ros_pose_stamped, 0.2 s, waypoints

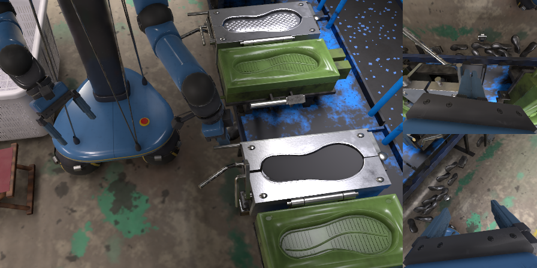R 482 12 843, 44 45 -78, 70 -71 -1, 94. L 563 404 821, 5 31 -95, -98 17 0, 5. Camera 1068 266 1661, -53 8 -84, 15 99 0
right_pose: {position: {x: 0.4822, y: 0.0116, z: 0.8434}, orientation: {x: -0.873, y: -0.358, z: -0.305, w: 0.131}}
right_gripper: {position: 0.0940}
left_pose: {position: {x: 0.5631, y: 0.4038, z: 0.8209}, orientation: {x: -0.634, y: 0.757, z: 0.101, w: 0.120}}
left_gripper: {position: 0.0046}

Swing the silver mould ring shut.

right_pose: {position: {x: 0.4823, y: 0.0115, z: 0.8434}, orientation: {x: -0.873, y: -0.358, z: -0.305, w: 0.131}}
left_pose: {position: {x: 0.5729, y: 0.4015, z: 0.8205}, orientation: {x: -0.634, y: 0.757, z: 0.100, w: 0.121}}
left_gripper: {position: 0.0074}
